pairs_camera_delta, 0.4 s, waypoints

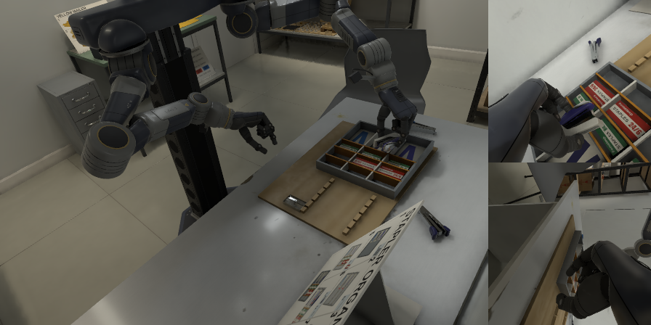R 73 -51 972, 64 77 1, 67 -57 47, 18, tips 15 24 124, 15 70 125, 6 44 74, -10 40 66, -21 39 60. L 405 -65 906, 2 85 53, -57 -43 70, 23, tips 15 -20 124, 15 -71 125, 7 -44 70, -10 -41 62, -21 -40 56. Base. Camera 1397, -16 -78 -61

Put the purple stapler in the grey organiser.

R: position x=+0 y=+0 z=+0 grip=-1 thumb thumb_x=+1 thumb_y=-1 thumb_z=+0 index index_x=+0 index_y=+0 index_z=+0 middle middle_x=+0 middle_y=+0 middle_z=+0 little little_x=+0 little_y=+0 little_z=+0 | L: position x=+64 y=-6 z=+6 rotation rx=-2.6 ry=-14.2 rz=-8.2 grip=-15 thumb thumb_x=+0 thumb_y=-5 thumb_z=-1 index index_x=+0 index_y=+4 index_z=-1 middle middle_x=+0 middle_y=+0 middle_z=+1 ring ring_x=+0 ring_y=+0 ring_z=+0 little little_x=+0 little_y=+0 little_z=+0 | base forward=+0 left=+0 turn_left=+0.0
